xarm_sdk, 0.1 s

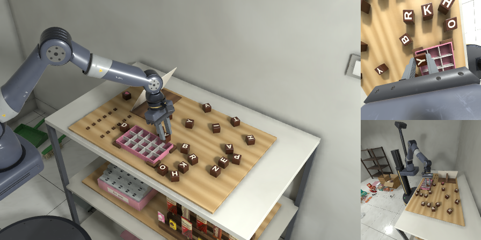R 490 -417 93, 1 -25 -97, -100 0 -1, 30. Base. Camera -382 -1138 1085, 62 46 -63, 60 -80 0
arm.set_servo_cartesian([490.3, -417.0, 92.6, -179.6, -14.7, -90.2])
arm.set_gripper_position(229)
base.move(0.0, 0.0, 0.0)

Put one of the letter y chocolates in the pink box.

arm.set_servo_cartesian([490.4, -416.6, 85.8, -179.3, -15.1, -90.8])
arm.set_gripper_position(217)
base.move(0.1, 0.0, 0.0)
